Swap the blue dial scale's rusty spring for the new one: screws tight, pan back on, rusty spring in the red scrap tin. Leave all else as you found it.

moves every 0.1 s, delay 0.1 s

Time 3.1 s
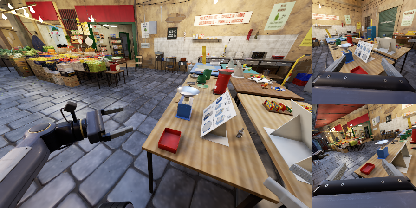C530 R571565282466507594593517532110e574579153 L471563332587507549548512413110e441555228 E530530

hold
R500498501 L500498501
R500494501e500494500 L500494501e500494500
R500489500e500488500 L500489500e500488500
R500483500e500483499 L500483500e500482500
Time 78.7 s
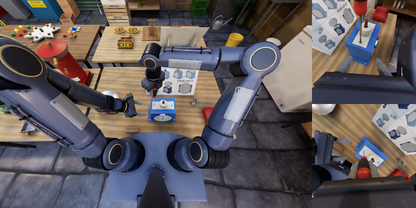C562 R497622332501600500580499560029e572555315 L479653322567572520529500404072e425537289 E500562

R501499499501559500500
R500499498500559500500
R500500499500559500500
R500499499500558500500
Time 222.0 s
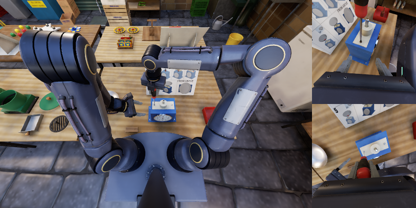C562 R497623333500600500588500452029e569549309 L478653323567572520529500404072e454536294 E500562

R500503499499560500500e492489490
R500503498500560500500
R500503498500559500500
R500503498500559500500
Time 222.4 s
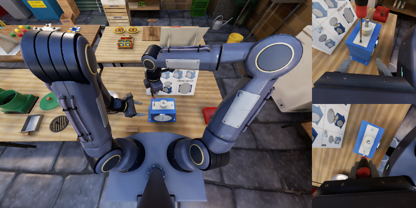C562 R496623333500600500533500406029e567545305 L478653322567572520529500404072e454536295 E500562

R500503499499561500500
R501503499499561500500
R501503498500561500500e493493491
R500503498500560500500
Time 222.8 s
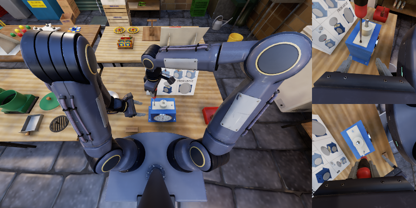C562 R497624333500600500443500418029e562540299 L478653323567572520529500404072e454536295 E500562

R500503498500560500500
R500503499499560500500
R500503498500560501500
R501503498500560501500
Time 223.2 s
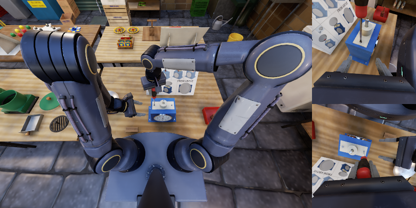C562 R497624333500600500401500487029e559537295 L478653323567572520529500404072e454536295 E500562

R500503498500561501500
R500503499500560500500
R500503499500561500500
R500503499500561501500
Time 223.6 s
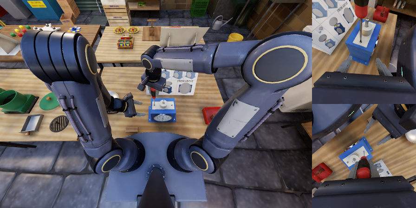C562 R496624333500600500418500557029e556535291 L478653323567572520529500404072e454536295 E500562

R501503499500560501500e493497494
R500503499500560500500
R500503499500559500500
R500503498500556500500
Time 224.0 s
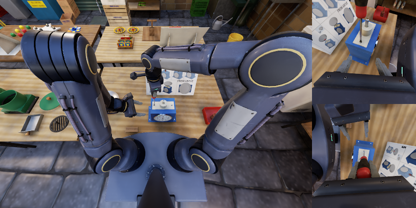C562 R496624333500600500498500600029e551533287 L478654323567572520529500404072e454536295 E500562

R501503498501537500500
R501503498500515500500
R501503499
hold
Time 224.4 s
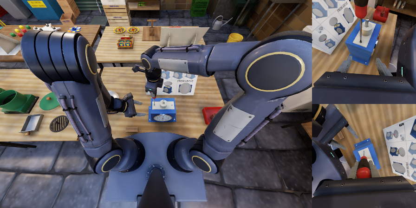C562 R497624333500600500530500595029e550532286 L478653323567572520529500404072e454536295 E500562

R500502499500501500500
R500498498
R501494498500497500500
R501494499500477500500
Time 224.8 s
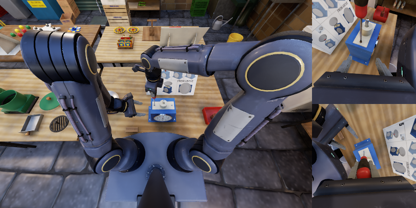C562 R497623332500600500529500596029e550532285 L478653322567572520529500404072e454536294 E500562

R500496499500456501500
R500499499500444501500
R500499499500441500500
R500499499500441500500e510505511
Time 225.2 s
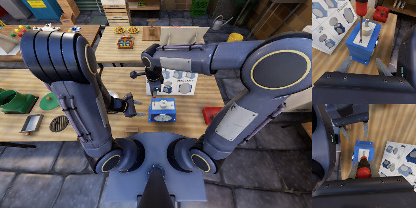C562 R497622332500600500458500591029e554533288 L478653322567572520529500404072e454536294 E500562

R500499499500443500500
R501500499500441500500
R500500499500441500500
R500500499500442500500
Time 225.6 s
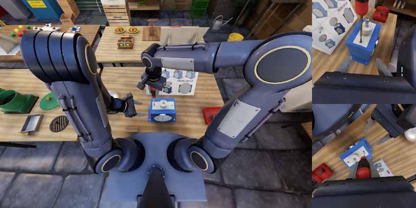C562 R497622332500600500405500531029e557535292 L478653322567572520529500404072e454536294 E500562

R500499499500441500500
R500499499500442500500
R500499499500441500500
R500500499500442500500e510508512
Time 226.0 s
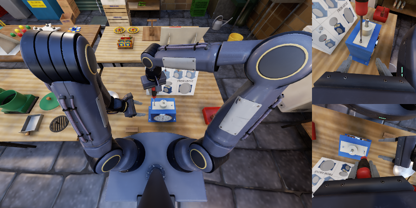C562 R497622332500600500413500450029e560538295 L478653322567572520529500404072e454536294 E500562

R501500499500441500500
R501500499500441500500
R500499498500442500500
R500499498500441500500
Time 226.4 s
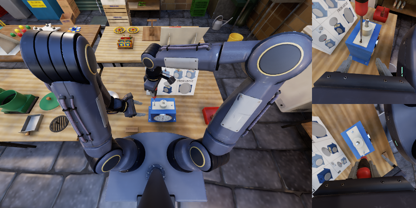C562 R497622332500600499469500405029e563540299 L478653322567572520529500404072e454536294 E500562

R500499499500441500500
R500500499500442500500e509513515
R500500499500442500500
R501500499500442500500
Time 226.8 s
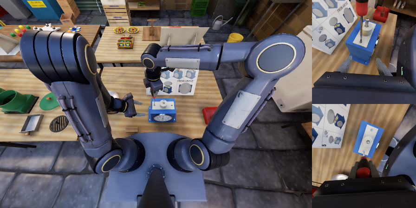C562 R497622332501600500559499419029e567545305 L478653322567572520529500404072e454536294 E500562

R500499499500442500500
R500499499500442500500
R500499499500441500500
R500500499500442501500e508518517
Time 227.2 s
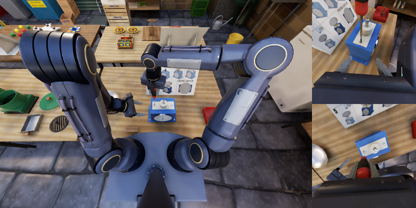C562 R497622332501600500599499489029e570551311 L478653322567572520529500404072e454536294 E500562

R500500499500441501500
R500500499500442500500
R500499499500442500500
R500499499500442500500
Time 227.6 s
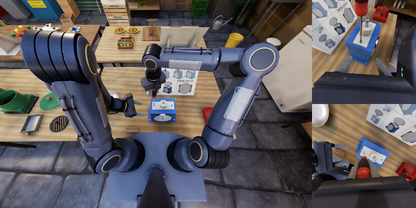C562 R496623332500600500581500559029e572556316 L478654322567572520529500404072e454536294 E500562

R501500499500445500500e504521515
R500502499500465500500
R500503499500486500500
R500504498
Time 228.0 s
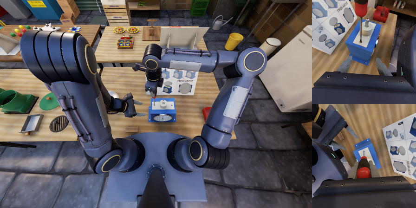C562 R497623333500600500530500595029e574564321 L478653322567572520529500404072e454536294 E500562

R500505498500504500500
R500503499500522500500
R500503499500542500500
R500503499500554500500
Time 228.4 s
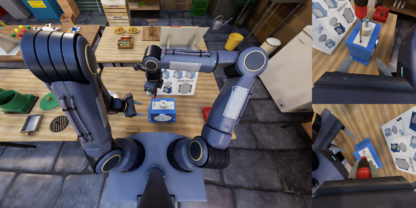C562 R496624333500600500556500583029e573561319 L478654322567572520529500404072e454536295 E500562

R500503499500557500500e496484488
R500503499500556500500
R500503499500556500500
R500503498500556500500
